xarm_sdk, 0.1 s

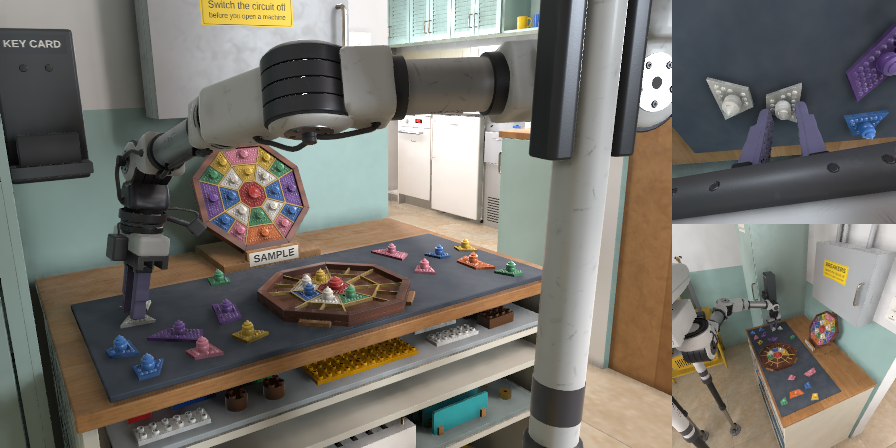R 577 570 33, -7 19 -98, -93 -37 -1, 25. Base. Camera -309 513 365, 93 -29 -24, -30 -95 -3
arm.set_servo_cartesian([577.0, 570.5, 32.5, -179.6, 11.9, -68.1])
arm.set_gripper_position(196)
base.move(0.0, 0.0, 0.0)

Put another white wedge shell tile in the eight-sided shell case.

arm.set_servo_cartesian([577.0, 570.3, 32.6, -179.6, 11.9, -68.1])
arm.set_gripper_position(3)
